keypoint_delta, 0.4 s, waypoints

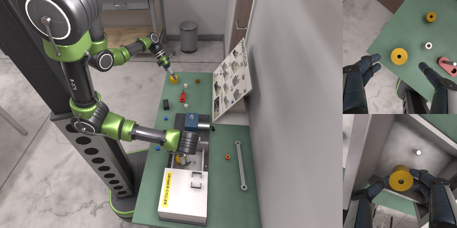R -23 849 451, 0 100 -2, 43 -1 -90, 38, tips 0 -27 145, 12 28 146, -12 29 146. L -67 823 1032, 28 94 19, 44 5 -90, 82, tips 0 50 146, 12 -49 147, -12 -49 147. Base. Camera 901, -6 76 64, 100 8 0

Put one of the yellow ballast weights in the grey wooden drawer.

R498489502502500502504499494t500498500i500503500m500503500 L501498501516494505482505496t500500500i500500500m500500500 B500500500
